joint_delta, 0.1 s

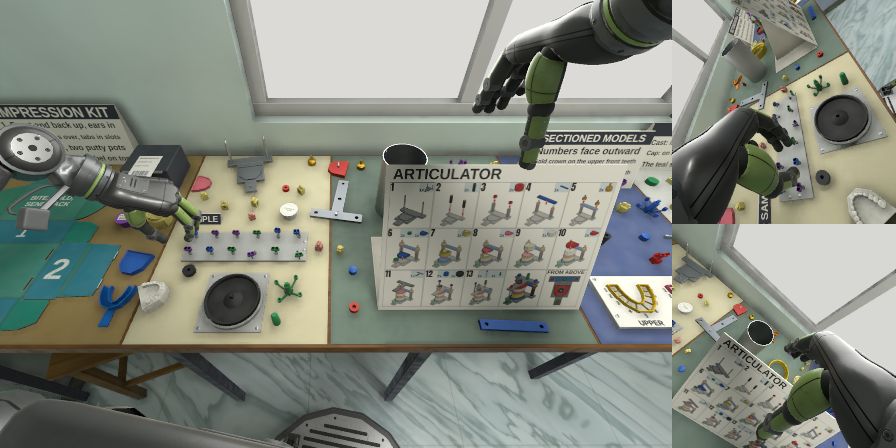R joints 127 46 -95 113 93 -78 53, 446 -131 359, -1 0 -100, 96 27 -1, 96, tips 15 -12 123, 21 106 124, 4 106 125, -13 107 122, -28 104 102. L joints 114 91 -121 108 119 -60 -57, 374 366 126, 0 -1 -100, -42 91 -1, 29, tips 16 -26 123, 23 -69 125, 6 -70 124, -10 -40 65, -21 -39 59. Torso joints 447. Base. Camera 97 15 561, 63 11 -77, 17 -98 0

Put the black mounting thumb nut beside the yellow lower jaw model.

Rt500500500i500500500r500500500 L449477473453551511355508t500505501i500496501m500497501r500500501l500500500
